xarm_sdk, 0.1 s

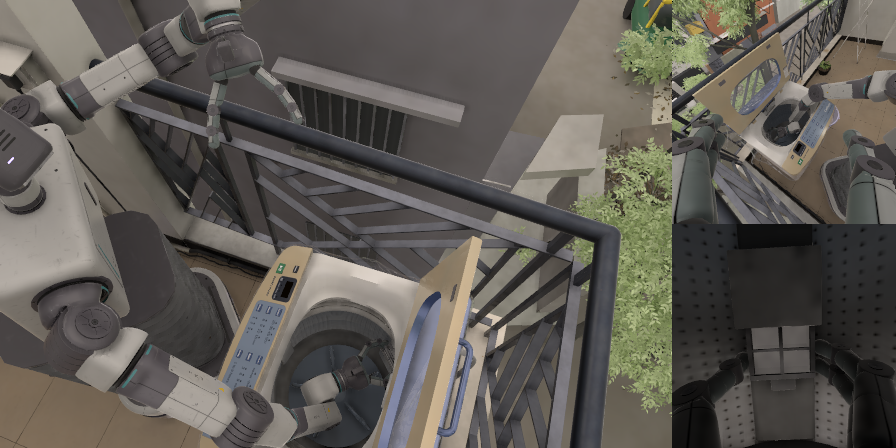R 637 -461 606, 98 0 -19, 0 100 0, 66, tips 0 -44 145, 12 39 146, -12 39 147. L 483 -112 1364, -8 -79 -61, -96 22 -15, 126, tips 0 75 145, 12 -74 147, -12 -74 147. Camera 398 -613 2001, 18 39 -90, 90 -43 0
right.set_servo_cartesian([637.1, -461.4, 606.1, -179.1, 79.3, -178.9])
right.set_gripper_position(446)
right.move_thumb(0.0, -44.2, 145.4)
right.move_index(11.5, 39.2, 146.4)
right.move_middle(-11.5, 38.9, 146.5)
left.set_servo_cartesian([482.9, -112.1, 1364.1, -165.8, -51.1, -113.9])
left.set_gripper_position(850)
left.move_thumb(0.0, 75.1, 145.4)
left.move_index(11.5, -74.1, 146.5)
left.move_middle(-11.5, -74.1, 146.5)

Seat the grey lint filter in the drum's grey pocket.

right.set_servo_cartesian([636.1, -461.8, 605.5, -179.7, 78.3, -179.4])
right.set_gripper_position(461)
right.move_thumb(0.0, -45.2, 145.4)
right.move_index(11.5, 41.1, 146.4)
right.move_middle(-11.5, 40.8, 146.5)
left.set_servo_cartesian([483.1, -112.1, 1364.3, -165.7, -51.1, -114.0])
